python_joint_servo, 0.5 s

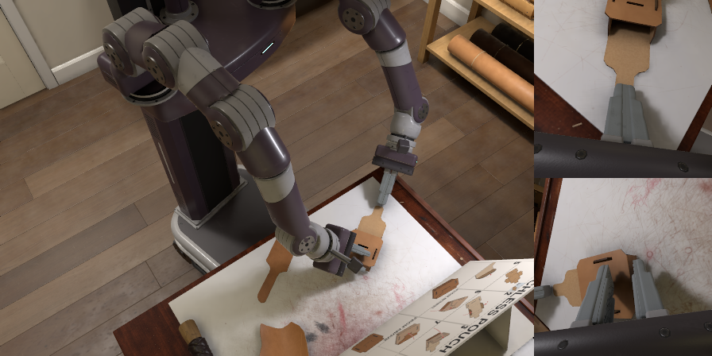R joints 4 69 23 70 98 33 72, 558 -100 804, 35 51 -78, 29 -86 -43, 24. L joints 7 63 67 25 81 52 31, 498 71 786, 25 -75 -61, -95 -31 -1, 0. Torso joints 789. Base. Camera 832 -577 1880, -44 38 -81, 73 68 -8
right.servo_j([0.062, 1.212, 0.405, 1.219, 1.704, 0.568, 1.263])
right.gripper.move(0.024)
left.servo_j([0.129, 1.108, 1.170, 0.430, 1.415, 0.907, 0.542])
left.gripper.move(0.000)
torso.move(0.789)
base.move(0.000, 0.000, 0.000)

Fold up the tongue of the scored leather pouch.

right.servo_j([0.061, 1.217, 0.404, 1.215, 1.703, 0.558, 1.263])
right.gripper.move(0.022)
left.servo_j([0.094, 1.101, 1.174, 0.433, 1.444, 0.885, 0.555])
